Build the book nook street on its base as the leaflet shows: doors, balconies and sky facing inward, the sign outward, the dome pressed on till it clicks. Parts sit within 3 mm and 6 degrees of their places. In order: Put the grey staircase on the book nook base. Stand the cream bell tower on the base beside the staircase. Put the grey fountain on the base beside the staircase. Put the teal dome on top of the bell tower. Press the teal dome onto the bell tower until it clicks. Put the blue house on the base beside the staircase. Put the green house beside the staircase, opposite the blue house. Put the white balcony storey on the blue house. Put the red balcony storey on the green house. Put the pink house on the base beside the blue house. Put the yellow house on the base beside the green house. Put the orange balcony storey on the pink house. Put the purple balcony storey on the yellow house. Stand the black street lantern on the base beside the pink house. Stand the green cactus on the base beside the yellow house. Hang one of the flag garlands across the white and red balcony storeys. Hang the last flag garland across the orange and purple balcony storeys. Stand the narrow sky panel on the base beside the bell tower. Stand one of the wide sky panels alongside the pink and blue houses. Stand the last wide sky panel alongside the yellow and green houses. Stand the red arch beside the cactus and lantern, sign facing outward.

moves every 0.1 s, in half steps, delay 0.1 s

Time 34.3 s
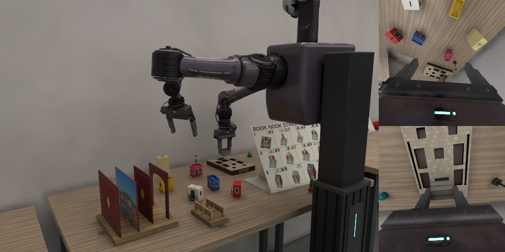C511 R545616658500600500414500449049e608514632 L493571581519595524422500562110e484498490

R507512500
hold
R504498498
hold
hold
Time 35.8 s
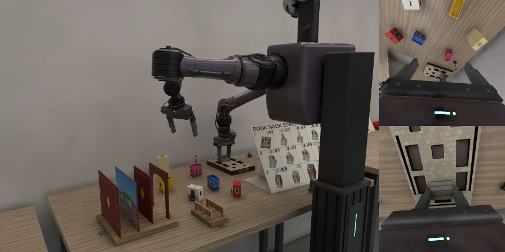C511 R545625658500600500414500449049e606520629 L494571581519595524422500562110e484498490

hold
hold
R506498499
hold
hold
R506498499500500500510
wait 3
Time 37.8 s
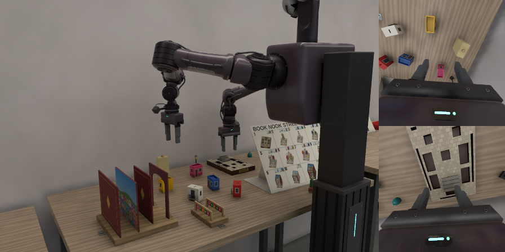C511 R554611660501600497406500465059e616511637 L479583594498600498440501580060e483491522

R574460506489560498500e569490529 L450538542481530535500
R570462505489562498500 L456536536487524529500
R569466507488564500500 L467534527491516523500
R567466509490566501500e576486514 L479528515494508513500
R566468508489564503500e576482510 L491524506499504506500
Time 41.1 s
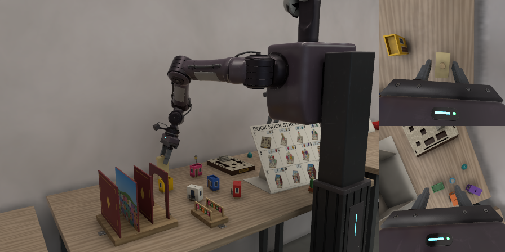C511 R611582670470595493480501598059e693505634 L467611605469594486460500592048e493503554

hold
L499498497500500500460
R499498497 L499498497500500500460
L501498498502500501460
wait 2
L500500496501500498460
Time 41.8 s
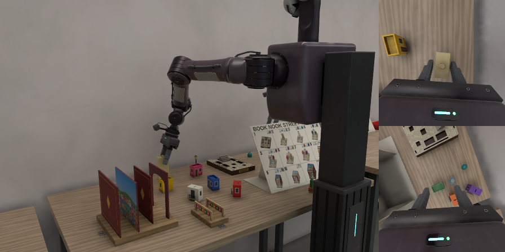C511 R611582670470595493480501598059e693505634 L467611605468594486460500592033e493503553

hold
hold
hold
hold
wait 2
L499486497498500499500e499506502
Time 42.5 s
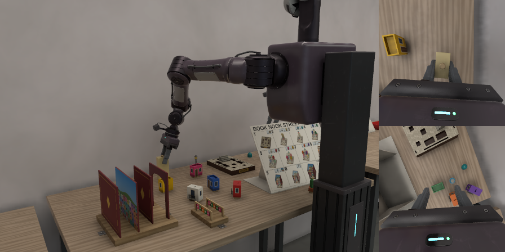C511 R611582670470595493480501598059e693505634 L467611605469594487460499592028e493503553

L499470497498502499500e495500492
L500448500500512500500e493482489
Re496494507 L507430504500526500500
L517420515500540500500
L526420523500550500500
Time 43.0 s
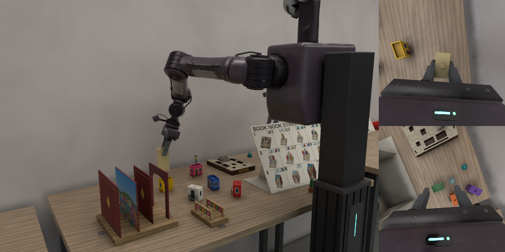C511 R611582670470595493480501598059e693505634 L468598606467594491473500596028e491498549

L537430535500558500500
L546442543500562500500
L552456549500564500500
L556468551500564500500
L558478550500566500500
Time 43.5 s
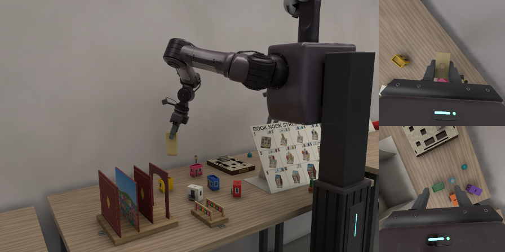C511 R611582670470595493480501598059e693505634 L479583618467594510530501595028e490487544

L561484550501568498500e510484511
L559490549501568498500e510486511
L559494549503568499500e509494515
L559498549503570499500e510498518
L560498547501570498500
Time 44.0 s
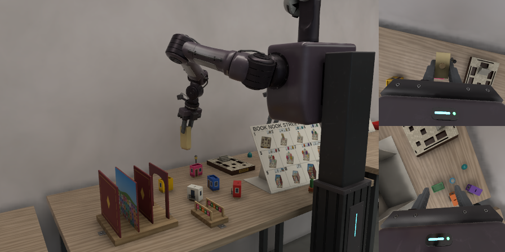C511 R611582670470595493480501598059e693504634 L496580632480594528582500558028e493483547

L561498545500570500500
L560496544502570501500
L561498545501568498500
L561498545501568498500
L563500543500568500500
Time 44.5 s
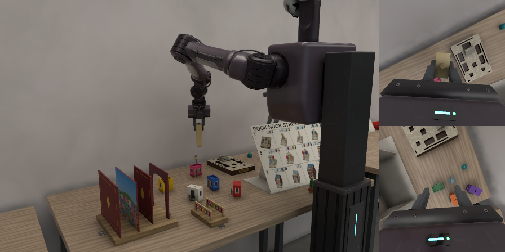C511 R611582670470595493480501598059e693504634 L515580647504594533599499488028e498483556

L563504543502566501500e535520550
L564506544503564499500
L566510546501564498500
L566520546500562500500
L563532543502556501500
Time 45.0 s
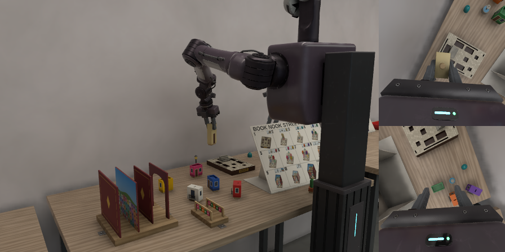C511 R611582670470595493480501598059e693504634 L531582659522594526578499437028e508487567

L550544533502546501500e565556554
L532554520500538500500e559570546
L516556508501522498500e540568530
L504552498503508499500
L499538494
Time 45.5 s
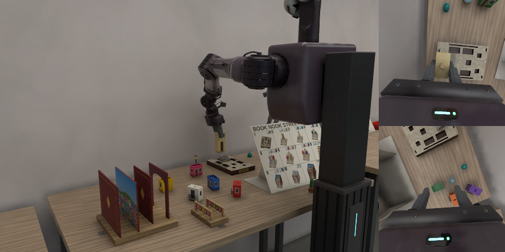C511 R611582670470595493480501598059e693504634 L541596667530594517552499415028e523501580

L499524494
L500510496
L500502496
hold
hold
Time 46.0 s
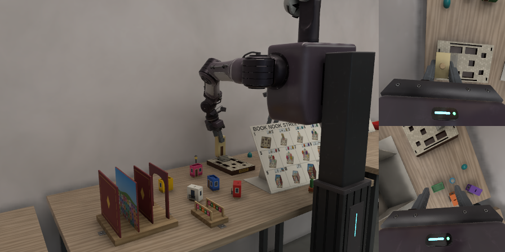C511 R611582670470595493480501598059e693504634 L541602667529594518552500414028e524505580

L499498494
hold
L499498494
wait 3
L500500488
L502502485
L502502485
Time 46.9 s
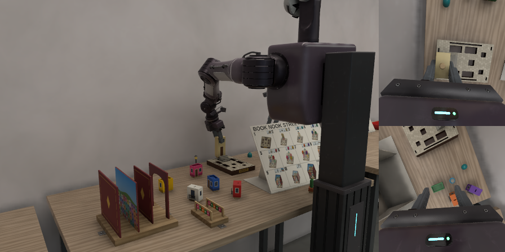C511 R611582670470595493480501598059e693504634 L541602665529594518552500414028e524505580

L504502486
L502506489
L501510494
L500514496
L500512496
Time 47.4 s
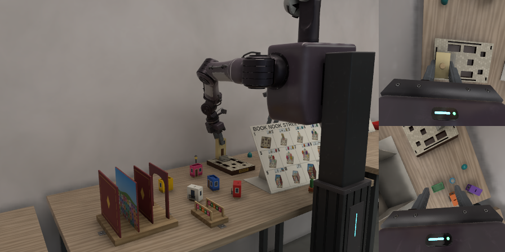C511 R611582670470595493480501598059e693504634 L541605664530594518552500414028e522505579

L499508494
hold
hold
L499498494500500500510
hold
hold
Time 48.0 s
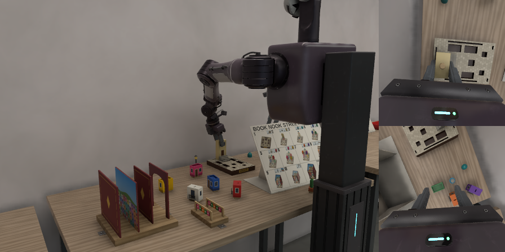C511 R611582670470595493480501598059e693504634 L541606664530594518552500414028e522507579

hold
R499496497502500501506 L499496497
R499488497502494501500 L499486497
R499474494500486500500 L500472496
R495454492500472500500 L499460494
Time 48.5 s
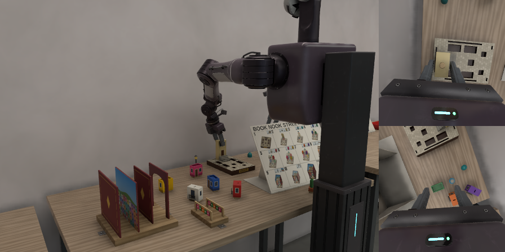C511 R611580670470595492477500597063e693504634 L541604664530594518552500414038e522506579

R489440491499456502500e472472518 L499452494500498500500
R478438486498442503500e452456524 L497436493499490502500
R467440484498432503500e433440529 L493426489496478502500
R458454481498428503500e414428529 L486424477494460506500e471462478
R452474479498426503500e396422523 L475430461493446507500e462464470
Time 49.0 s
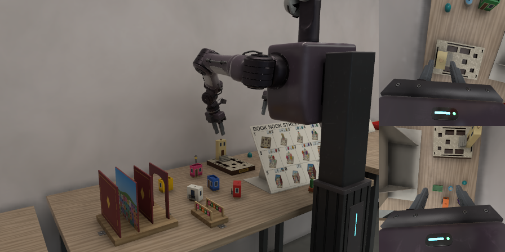C511 R605565667475594477432500574065e684495638 L540588663525595520562500422038e518495576

R453498480497426501500e386434517 L466444448490438508500
R461518483497426501500e381460513 L463458442489434507500
R472536488497424501500e383484510 L463472437487432506500
R482546491496424502500e382498505 L466480437488430504500
R489552491494422501500 L466488437486428503500
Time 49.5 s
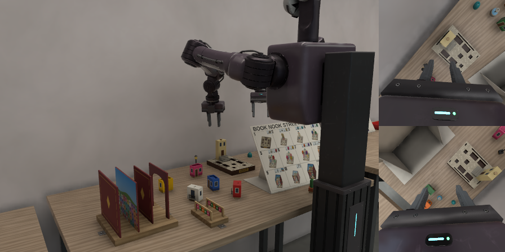C511 R595569664497593463401501511065e656480642 L531576648506598520596500472038e507487566

R495552492496422500500 L465492436486428500500
R497552493497422498500 L467494435485428498500
R498552496498420499500 L469496436485426498500e491488485
R501552498498420499500 L471498437486426496500e493480484
R503552499497422498500 L472498438486426492500e489484479
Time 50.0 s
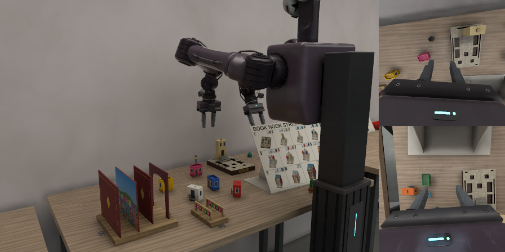C511 R593584663525591467420500440065e628483639 L522574632497600508592500540038e501485559

R503554502498422496500 L474500439487426490500e487484475
R502554504498422496500 L473498441489426491500e481490470
R502556504498422496500 L475498442490426489500e470508460
R502558504500424496500 L475498442491426488500e470506453
R500558504502424497500 L475500442494426487500e468508445
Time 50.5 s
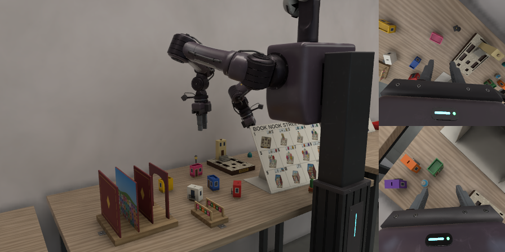C511 R594600665545589492482500402065e614492635 L514574616505600498543500590038e494483549

R499560506500426496500e489540498 L475498442497428486500e464516433
R499564506500428496500e500552504 L475498442500428486500e463524423
R500566507502434497500e507554507 L473498441501428487500e468528414
R500562504501444498500e510550506 L471498440501430487500e474530406
R501552503501456498500e510546506 L471498440503432488500e479534400
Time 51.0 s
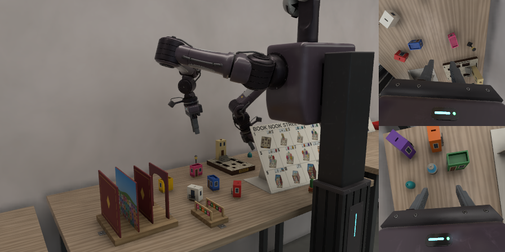C511 R593617666544587523547499412065e612503635 L506574600518598505475499597038e484487527

R501536503503472499500e508534503 L468498438505434489500e489534397
R502522501502484501500e504524500 L466498437505440491500e500530397
R502510501 L469496443504450493500
L476498452504462493500
L483498466502476497500
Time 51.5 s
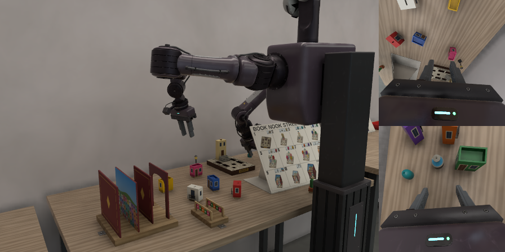C511 R592625667539586532564500423065e615510637 L497574584520596521428500569038e483496498

L489498479501486498500
L496498491
hold
hold
hold
hold
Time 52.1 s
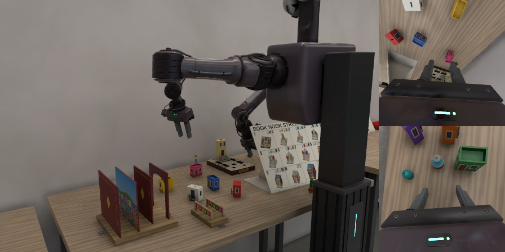C511 R592625667539586532564500423065e615510637 L494574580520595524422501562038e484499490

R504498500 L504498500
L506498501
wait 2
L503498499
hold
R503496499
R504488498499506502500
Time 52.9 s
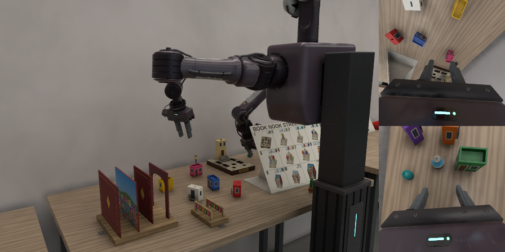C511 R592625667539586532563500423065e615510637 L495574580520595524422501562038e484499490

R506476499497516505500e517500511
R506466499495528509500e528490512
R510462499492544514500
R512458500491558518500
R516460505492566524500
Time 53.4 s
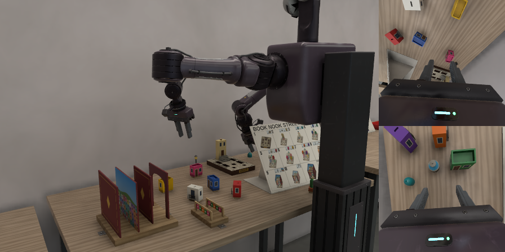C511 R593618667539590520546500411065e621507640 L495574580520595524422501562038e484499490

R520466513496570526500
R524476517499570525500
R527486521500570526500
R528494527503570525500
R530500531507568523500
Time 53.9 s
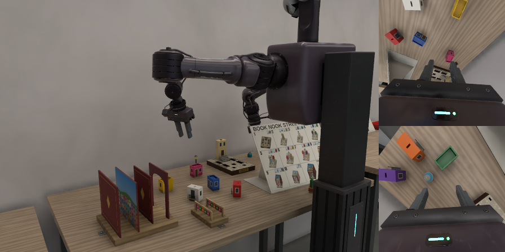C511 R598610671521598497481501402065e641505646 L495574580520595524422501562038e484499490

R530502531511564521500
R529504530511554516500
R525512525509538512500
R515524514505522508500
R507528507502512504500
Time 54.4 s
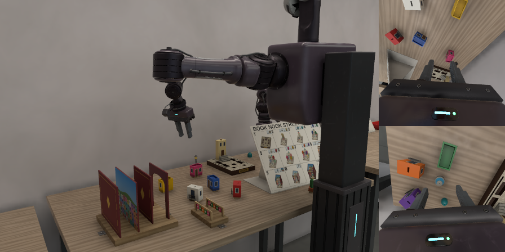C511 R605612679501600499433500426065e661508646 L495574580520595524422501562038e484499490

R502526501
R501518498
hold
hold
hold
